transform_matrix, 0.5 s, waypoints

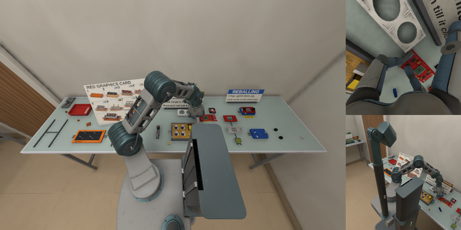R -241 -447 36, -19 -12 -97, -98 -5 20, 14, tips 0 -17 158, 124 0 138, 0 16 157, -124 0 138. Base. Head -90 52. Camera -60 88 746, 0 -62 -79, -100 0 0
matrix: 0.072 -0.980 -0.188 -0.241 -0.991 -0.049 -0.122 -0.447 0.111 0.195 -0.975 0.036; gripper: 0.014; thumb: 0.000 -0.017 0.158; index: 0.124 0.000 0.138; middle: 0.000 0.016 0.157; ring: -0.124 0.000 0.138
base: 0.000 0.000 0.000
head: -1.571 0.907

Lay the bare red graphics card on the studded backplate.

matrix: 0.062 -0.981 -0.182 -0.241 -0.992 -0.040 -0.122 -0.447 0.112 0.188 -0.976 0.026; thumb: 0.000 -0.017 0.157; index: 0.124 0.000 0.139; middle: 0.000 0.017 0.158
